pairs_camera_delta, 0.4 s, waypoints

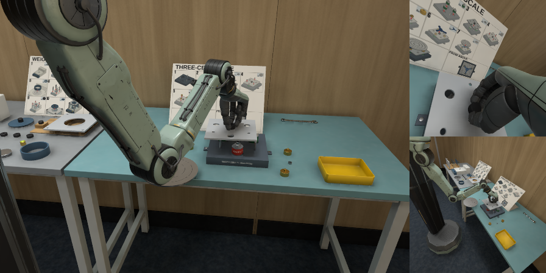R 99 -48 1099, 3 88 47, 57 -40 72, 18, tips 19 37 148, 31 74 150, 8 74 149, -13 52 67. Base. Camera 1405, 0 -90 -44

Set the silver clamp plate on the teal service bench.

position x=-148 y=-1 z=-3 rotation rx=-0.1 ry=-0.1 rz=+0.1 grip=-15 thumb thumb_x=+3 thumb_y=+29 thumb_z=-11 index index_x=-3 index_y=-14 index_z=-5 middle middle_x=-1 middle_y=-13 middle_z=-6 ring ring_x=+0 ring_y=+0 ring_z=+0 | base forward=+0 left=+0 turn_left=+0.0
